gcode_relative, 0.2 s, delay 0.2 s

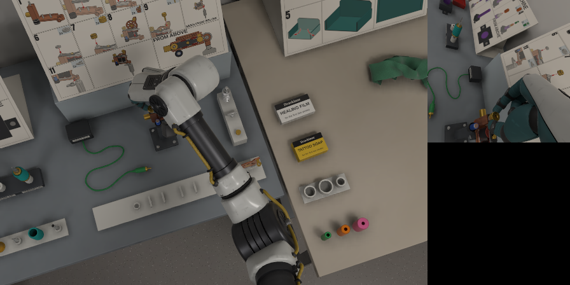R 580 -434 221, 0 0 -100, 91 40 0, 3, tips 14 34 125, 17 59 125, 7 45 69, -10 41 63, -22 41 56. Base. Camera 200 -209 1327, 19 -22 -96, -75 -66 0

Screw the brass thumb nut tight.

G91 G1 X0.0 Y0.0 Z0.0 A0.0 B0.0 C0.0 S8.8
M100 (thumb) -7.0 1.4 -0.1
M100 (index) 6.7 -1.1 -0.1
